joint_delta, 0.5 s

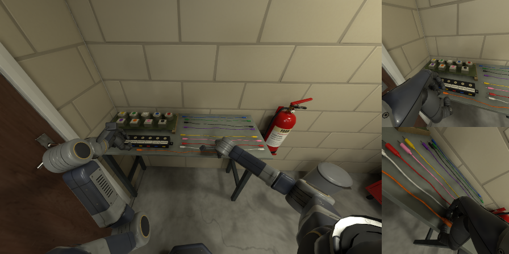R joints 44 52 -86 84 17 -69 51, 578 -215 -4, 2 -15 -99, 99 -12 4, 10, tips 18 29 106, 18 64 107, 7 43 74, -10 40 66, -21 39 60. L joints -12 31 29 123 6 -101 20, 499 219 221, 34 -43 -84, -88 -46 -12, 10, tips 18 -29 106, 18 -64 108, 6 -43 74, -10 -40 66, -22 -39 60. Torso joints 606. Base. Camera 116 -7 625, 75 -6 -66, -8 -100 0

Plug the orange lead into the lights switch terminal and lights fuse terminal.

R500498498496499504500494t500504501i501496501m500500500r500501499l500500500 L498501498499494501504501t500500500i500500500m500500500r500500499l500500500 B500500500
